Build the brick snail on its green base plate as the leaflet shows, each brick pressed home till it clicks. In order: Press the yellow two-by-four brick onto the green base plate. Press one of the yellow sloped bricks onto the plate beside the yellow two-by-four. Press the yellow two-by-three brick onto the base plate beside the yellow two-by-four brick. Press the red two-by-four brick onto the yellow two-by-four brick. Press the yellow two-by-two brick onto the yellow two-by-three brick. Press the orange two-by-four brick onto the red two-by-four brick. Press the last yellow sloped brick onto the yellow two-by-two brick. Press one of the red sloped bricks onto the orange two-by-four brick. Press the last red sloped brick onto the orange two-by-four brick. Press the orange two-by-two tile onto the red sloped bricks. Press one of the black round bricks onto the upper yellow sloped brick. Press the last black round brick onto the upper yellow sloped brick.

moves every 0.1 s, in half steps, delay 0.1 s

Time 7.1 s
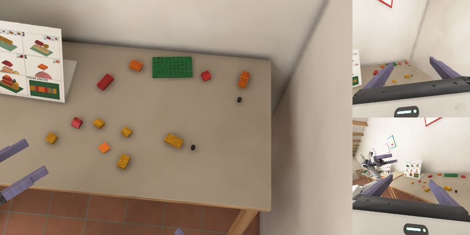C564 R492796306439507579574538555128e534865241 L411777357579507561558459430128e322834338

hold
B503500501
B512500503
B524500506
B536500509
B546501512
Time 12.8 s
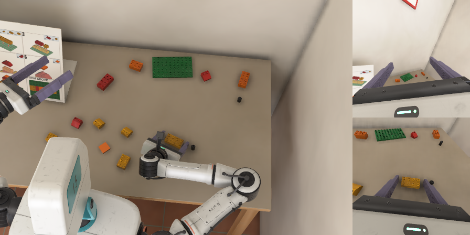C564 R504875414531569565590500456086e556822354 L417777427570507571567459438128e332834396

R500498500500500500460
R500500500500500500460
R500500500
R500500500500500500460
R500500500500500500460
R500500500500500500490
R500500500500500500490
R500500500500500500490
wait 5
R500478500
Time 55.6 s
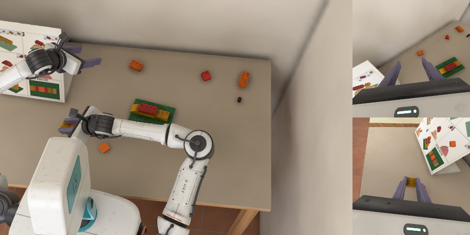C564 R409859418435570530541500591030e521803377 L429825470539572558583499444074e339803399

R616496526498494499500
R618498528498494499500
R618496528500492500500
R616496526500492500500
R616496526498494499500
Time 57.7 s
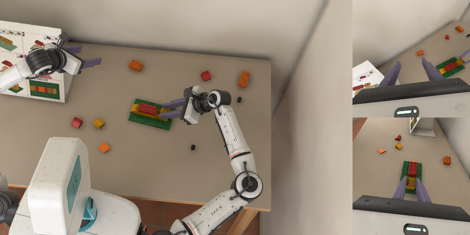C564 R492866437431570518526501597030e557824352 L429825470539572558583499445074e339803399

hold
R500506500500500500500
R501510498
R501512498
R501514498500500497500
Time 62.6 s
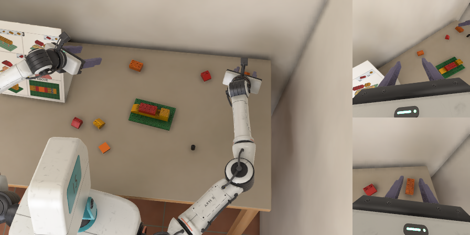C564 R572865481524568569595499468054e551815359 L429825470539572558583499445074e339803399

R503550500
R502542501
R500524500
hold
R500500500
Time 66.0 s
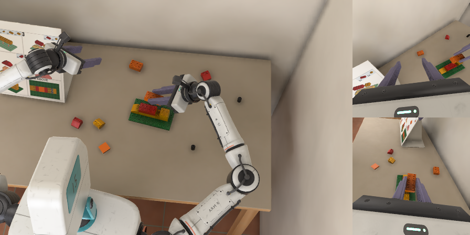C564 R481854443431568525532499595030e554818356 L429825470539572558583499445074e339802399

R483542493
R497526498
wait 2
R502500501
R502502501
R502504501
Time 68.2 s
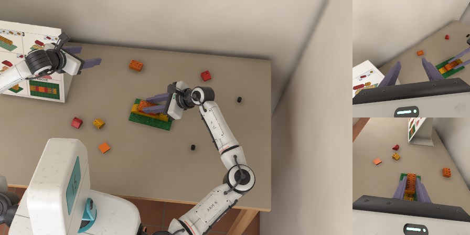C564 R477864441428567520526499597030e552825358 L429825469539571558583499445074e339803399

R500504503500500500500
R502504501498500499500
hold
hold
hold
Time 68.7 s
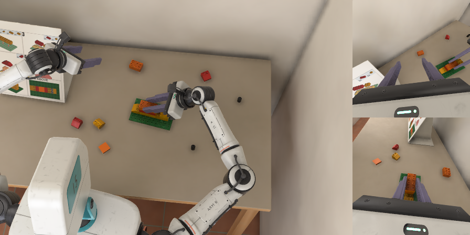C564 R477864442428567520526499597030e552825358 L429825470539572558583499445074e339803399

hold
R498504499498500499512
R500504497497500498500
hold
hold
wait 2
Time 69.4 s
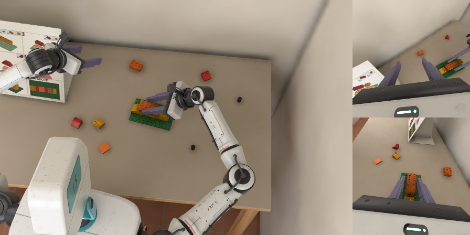C564 R477865441429568519526500597042e552825358 L429825470539572558583499445074e339803399

R499476502 L502514484500502500480
R502448501 L506530465
R516418502501502498500 L508546444500504500500
R537402507500506497500 L510558428500506500500
R566400510498510496500 L510568417500506500500
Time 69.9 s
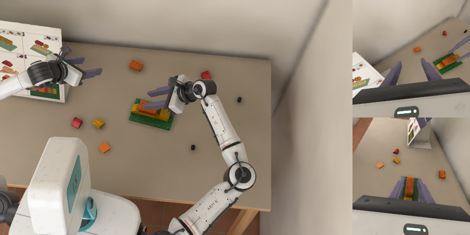C564 R480851442430568520527499596042e552820359 L430833461540571557582500443057e336805398

R587410513498512496500 L512574410500506500500
R596420514498514496500 L513574409500508500500
R590426512498514496500 L512576410500508500500e481520489
R567442509498510496500 L510576421500506500500
R547462507498506496500 L508572437498506499500
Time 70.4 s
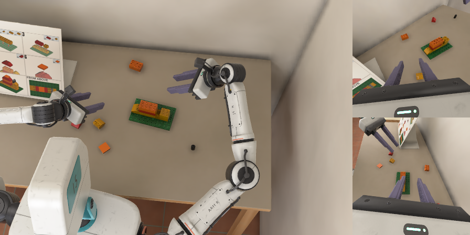C564 R503828445435571527538500592042e552808357 L433853437544571556578500438054e329812394

R524482505 L504564463497504500500
L500548486
L502526497
R500502500 L500510500
hold
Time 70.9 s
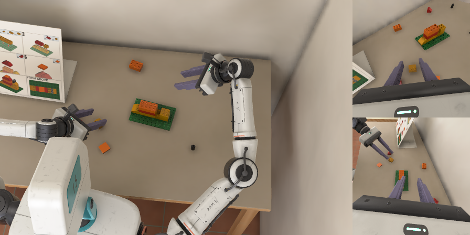C564 R507825445436572527540500592042e550805358 L434865430545571554577500436054e329818394

hold
L499520502
L499540502
L500548500
L500542500e500516500
L500524500e500508500
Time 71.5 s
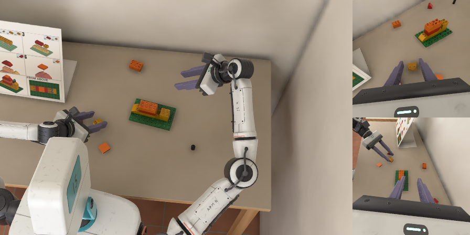C564 R507825445436572527540500592042e550805358 L434872430545571554577500436054e328822394

L500508500
hold
L500500500500500500460
L500500500500500500460
L500500500500500500460
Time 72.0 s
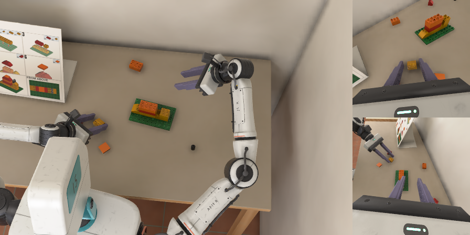C564 R507825445436572527540500592042e551805357 L434875430545571554577500436053e328823394

L500500500500500500460
L500500500500500500490
L500500500500500500490
L500500500500500500490
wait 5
L500478500
L503454500500502500500
L519434501500508500500
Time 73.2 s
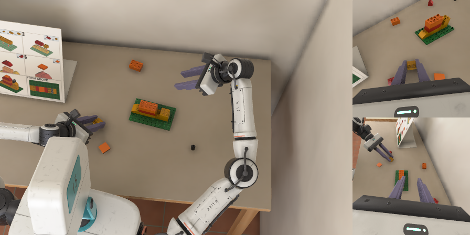C564 R507825445436572527540500592042e551805357 L434872430545571554577500436030e328821394

L540424506500520500500e519458511
L573440511500538500500e529466521
L602462512500552500500e550480533
L616476514501558498500e563490540
L617480512501560498500e577500543
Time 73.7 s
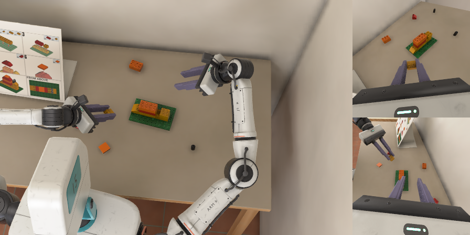C564 R507825445436572527540500592042e550805357 L452857432559572537553500415030e339813401

L614482513501560498500
L612482511501560498500
L611482513501558498500
L605486511500556500500
L593508507501550498500
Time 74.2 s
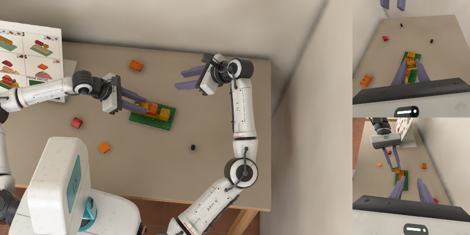C564 R507825445436572527540500592042e550805357 L480852435570572503505499400030e362816410

L574534506501542498500
L543548506501524498500
L515544503
L500528503
L499512502
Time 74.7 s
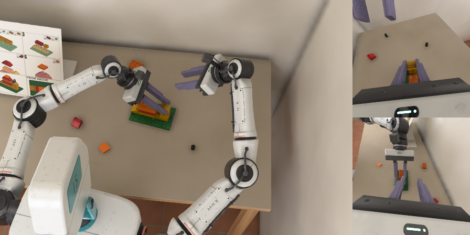C564 R507825445436572527540500592042e551805357 L496860436568571481474499403030e386823412

hold
hold
hold
L497502500500502500500
L497504500
L499506502
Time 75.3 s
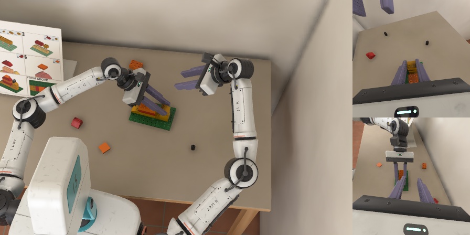C564 R507825445436572527540500592042e550805357 L496861436568571481474500403030e385824412

L500506500
L500508500
L500510500
L500512500
L497514500500500503500
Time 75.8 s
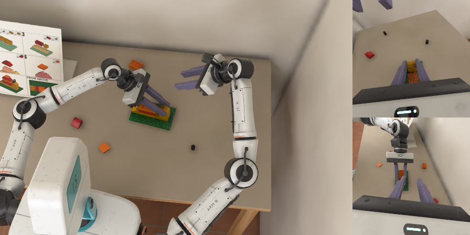C564 R507825445436572527540500592042e550805357 L496863437568571481474500403030e385825412

L497520500
L497524500
L497526500
L497528500
L497534500501500506500
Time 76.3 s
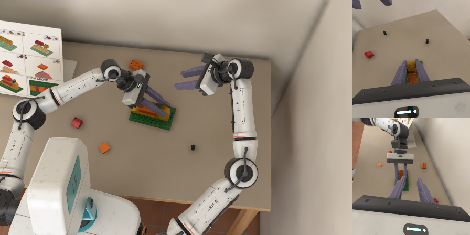C564 R507825445436572527540500592042e551805357 L496864437568571481474500403030e385826412

L500502500499500502500
hold
hold
hold
L500502500
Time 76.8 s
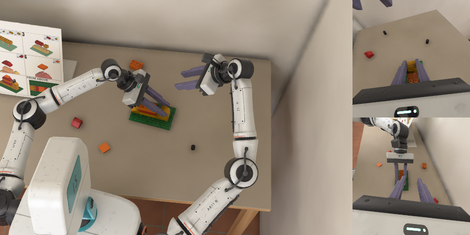C564 R507825445436572527540500592042e550805358 L496864437568571481474499403030e385826412

hold
L498502499502500501512
hold
hold
hold
hold
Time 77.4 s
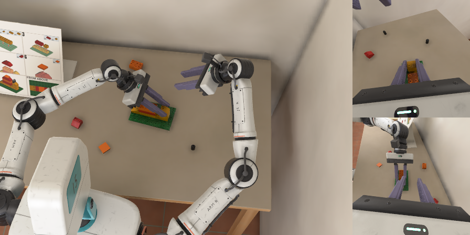C564 R507825445436572527540500592042e550805357 L496864436568571482474500403030e385826412

hold
hold
hold
R510514517500508500512 L500476500
R522530535502518501500 L496450502
R535548554502528501500 L475430507
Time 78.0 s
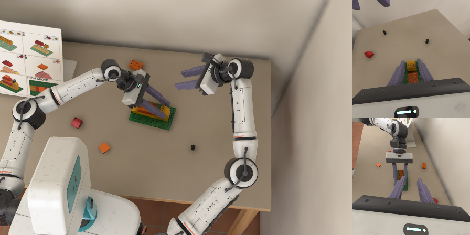C564 R508827448437572530544500590042e551806358 L495861436568571482474500403042e385823412

R548560571502536501500 L448426514
R553568584503542502500 L414448524
R557574590503544502500 L389476531
R559576589503546502500 L384490532
R560574587504546501500 L393492529
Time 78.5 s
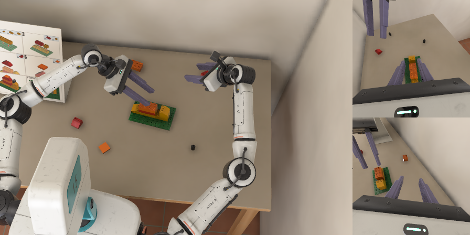C564 R520842466449570549569500572054e550812360 L478848441568571482474500403042e372819412

R555574578504540501500 L416496521
R545574564502534501500 L442498515
R527566539502522501500 L470500508
R511550515
R503526502501502498500
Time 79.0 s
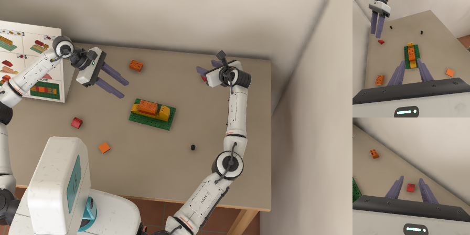C564 R532862484466569564589501546054e543821367 L458846447568571482474500403042e360820410

R500508500
hold
hold
R502520501
R503540502
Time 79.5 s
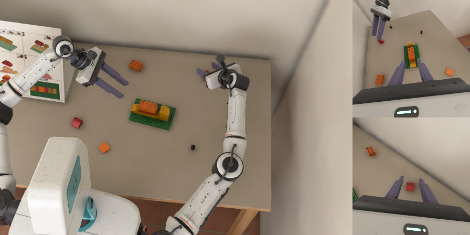C564 R533865484467569565589500546054e543822367 L458846447568571482474500403042e360820410

R502548501
R500540500
R500524500
R500508500
hold
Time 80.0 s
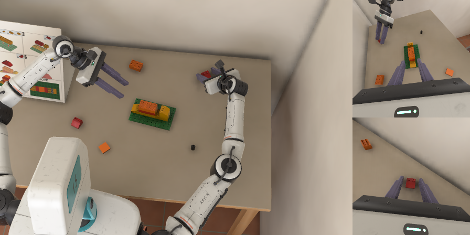C564 R533875485467569565589500546054e543827367 L458846447568571482474500403042e360820410

R501500498500502500460
R500500500500500500460
R500500500500500500460
hold
R500500500500500500465
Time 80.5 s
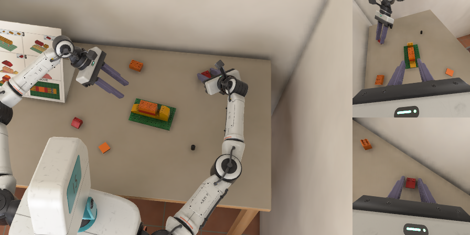C564 R533875485467569565589500545035e543827367 L458846447568571482474500403042e360820410

R500500500
R500500500
hold
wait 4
R500478500
R498456499
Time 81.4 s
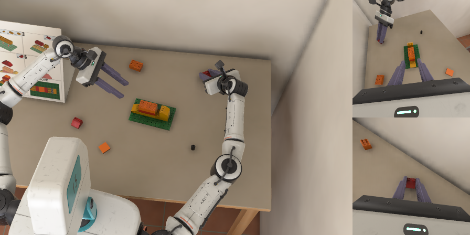C564 R533875484467569565589500545031e543827367 L458846447568571482474500403042e360820410

R485432490500494500500
R469422475500486500500
R440432453500472500500
R416454432500462500500e534480466
R404470421500456500500
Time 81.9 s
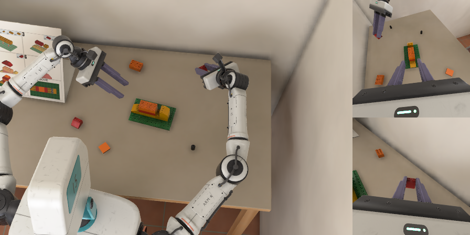C564 R526859479461569561584499555031e547820363 L458846447568571482474500403042e360820410

R402474417499454502500
R400472419499454502500
R400474419497454500500
R402472417497452500500
R405478420499454502500
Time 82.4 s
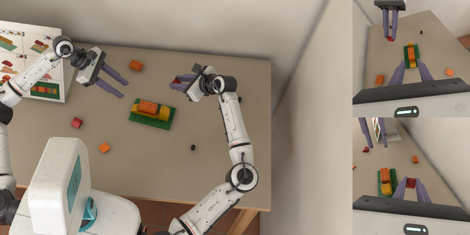C564 R500851458440569541555499583031e553818357 L458846447568571482474500403042e360820410

R416500428499460502500
R433528442499468502500
R462542468499480502500
R487542488
R497526498
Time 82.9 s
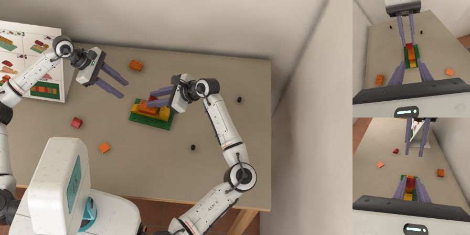C564 R481853441430569519527500596031e552821358 L458846447568571482474500403042e360820410

hold
R502500501
hold
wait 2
R500502500
R498506499
